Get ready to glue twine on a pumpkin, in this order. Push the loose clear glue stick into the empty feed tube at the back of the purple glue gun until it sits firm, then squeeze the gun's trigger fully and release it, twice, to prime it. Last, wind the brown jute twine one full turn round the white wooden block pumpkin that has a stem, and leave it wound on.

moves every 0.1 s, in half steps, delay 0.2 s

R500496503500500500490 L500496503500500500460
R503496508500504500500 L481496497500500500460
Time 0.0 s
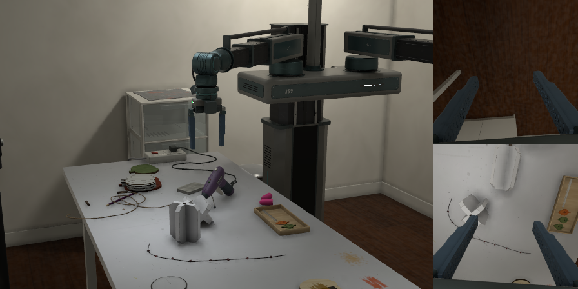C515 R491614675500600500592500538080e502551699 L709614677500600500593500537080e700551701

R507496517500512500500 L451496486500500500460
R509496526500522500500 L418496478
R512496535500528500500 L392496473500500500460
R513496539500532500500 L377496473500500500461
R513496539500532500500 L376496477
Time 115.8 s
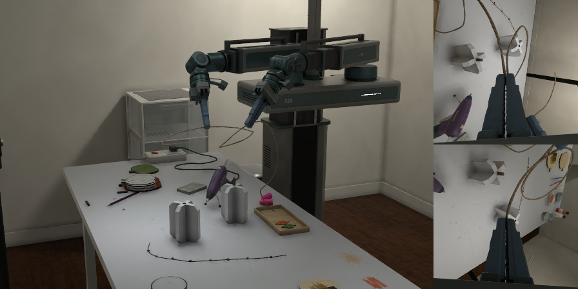C515 R489607713517575436517434427001e499560770 L520603704453569445446428456002e567560758

hold
hold
hold
hold
hold
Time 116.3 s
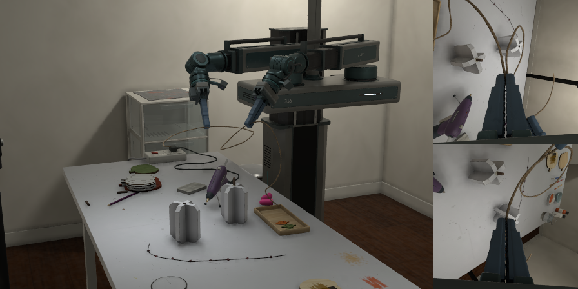C515 R489607713516575436517434427001e499560770 L520603704453569445446428456002e567560758

hold
hold
hold
hold
hold
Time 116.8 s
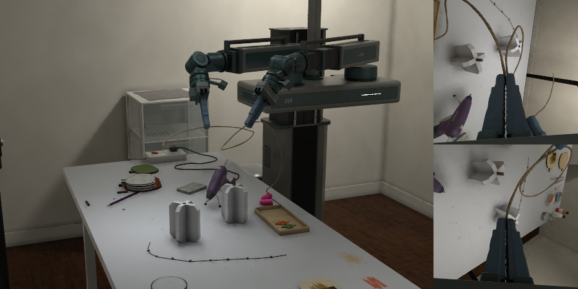C515 R489607713516575436517434427001e499560770 L520603704453569445446428456002e567560758

hold
hold
hold
hold
hold
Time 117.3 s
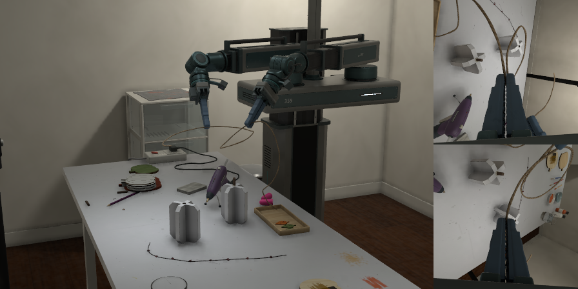C515 R489607713516575436517434427001e499560770 L520603704453569445446428456002e567560758

hold
hold
hold
hold
hold
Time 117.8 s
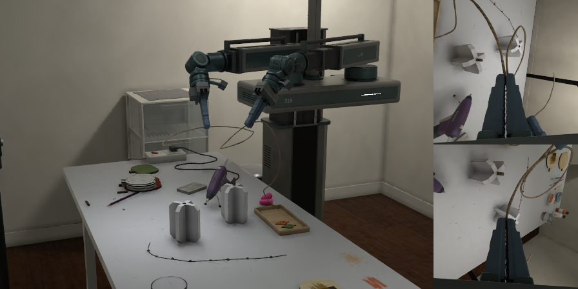C515 R489607713516575436517434427001e499560770 L520603704453569445446428456002e567560758

hold
hold
hold
hold
hold
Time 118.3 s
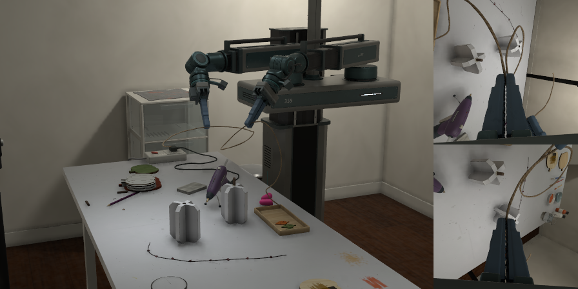C515 R489607713516575436517434427001e499560770 L520603704453569445446428456002e567560758

hold
hold
hold
hold
hold
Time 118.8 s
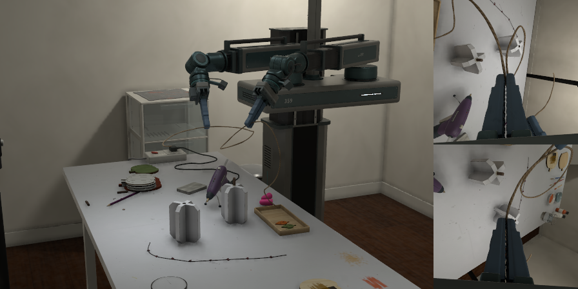C515 R489607713516575436517434427001e499560770 L520603704453569445446428456002e567560758

hold
hold
hold
hold
hold
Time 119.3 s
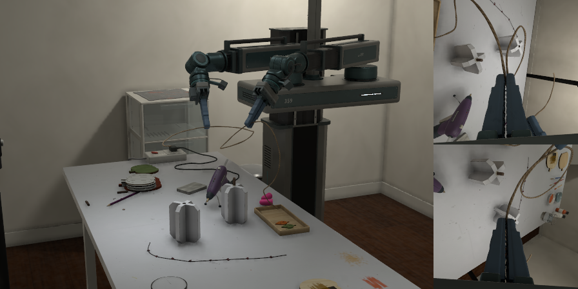C515 R489607713516575436517434427001e499560770 L520603704453569445446428456002e567560758

hold
hold
hold
hold
hold
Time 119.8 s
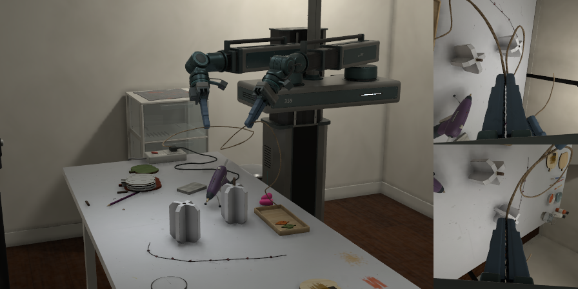C515 R489607713516575436517434427001e499560770 L520603704453569445446428456002e567560758

hold
hold
hold
hold
hold
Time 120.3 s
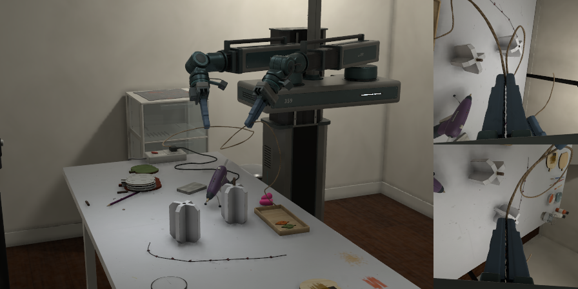C515 R489607713516575436517434427001e499560770 L520603704453569445446428456002e567560758

R502484504491498498500 L495504512507502501500
R502472507484498494500 L490510520513502504500
R500478506488498495500 L491506516510502504500
R500490503 L497500506504500501500
hold
